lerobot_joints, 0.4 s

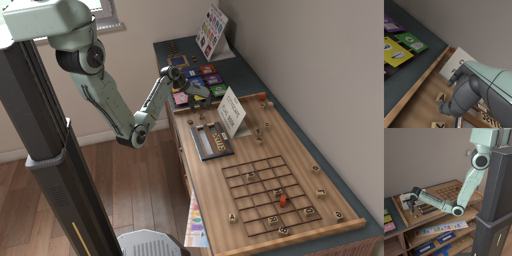R joints -50 11 105 -27 -89 44, 487 354 907, 1 0 -100, 100 1 1, 31, tips 19 21 148, 20 91 150, 8 52 89, -13 48 80. Torso joints 704. Base. Camera 280 -1024 1802, 9 81 -58, 98 -19 -12
{"j1.pos": -49.6, "j2.pos": 10.5, "j3.pos": 104.6, "j4.pos": -27.2, "j5.pos": -88.6, "j6.pos": 43.6, "grip.pos": 27, "thumb_x.pos": 19.4, "thumb_y.pos": 21.4, "thumb_z.pos": 148.2, "index_x.pos": 19.6, "index_y.pos": 90.7, "index_z.pos": 149.9, "middle_x.pos": 8.3, "middle_y.pos": 52.0, "middle_z.pos": 89.2, "ring_x.pos": -13.3, "ring_y.pos": 48.0, "ring_z.pos": 79.7, "t1.pos": 703.9, "forward.pos": 0.0, "left.pos": 0.0, "turn_left.pos": 0.0}

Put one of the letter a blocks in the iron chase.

{"j1.pos": -49.3, "j2.pos": 9.1, "j3.pos": 102.0, "j4.pos": -26.8, "j5.pos": -84.6, "j6.pos": 44.3, "grip.pos": 19, "thumb_x.pos": 19.5, "thumb_y.pos": 27.4, "thumb_z.pos": 148.2, "index_x.pos": 19.7, "index_y.pos": 82.6, "index_z.pos": 149.9, "middle_x.pos": 8.2, "middle_y.pos": 52.0, "middle_z.pos": 89.4, "ring_x.pos": -13.3, "ring_y.pos": 48.1, "ring_z.pos": 79.8, "t1.pos": 703.9, "forward.pos": 0.0, "left.pos": 0.0, "turn_left.pos": 0.0}
